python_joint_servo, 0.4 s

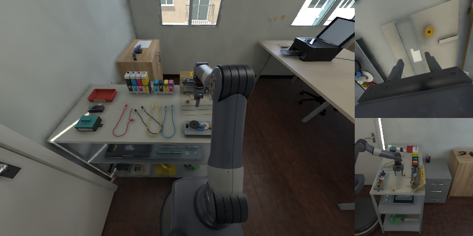R joints -3 45 62 0 74 90, 608 27 60, 0 0 -100, 100 4 0, 59. Torso joints 422. Base. Head 0 50. Camera 19 154 594, 64 0 -77, 0 -100 0
arm.servo_j([-0.049, 0.780, 1.078, 0.001, 1.288, 1.577])
arm.gripper.move(0.059)
torso.move(0.422)
base.move(0.000, 0.000, 0.000)
head.move(-0.001, 0.871)

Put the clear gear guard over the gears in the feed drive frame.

arm.servo_j([-0.051, 0.816, 1.124, 0.001, 1.205, 1.579])
